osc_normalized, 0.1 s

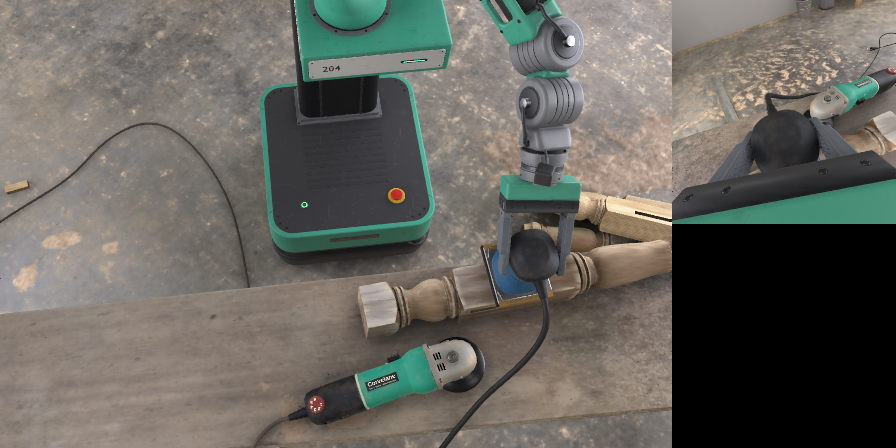R 655 219 223, 71 -9 -70, -13 -99 0, 78. Camera 1019 -131 1243, -42 4 -91, 11 99 0

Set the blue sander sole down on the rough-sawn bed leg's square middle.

[0.000, 0.000, -0.050, 0.000, 0.000, 0.000, -0.23]
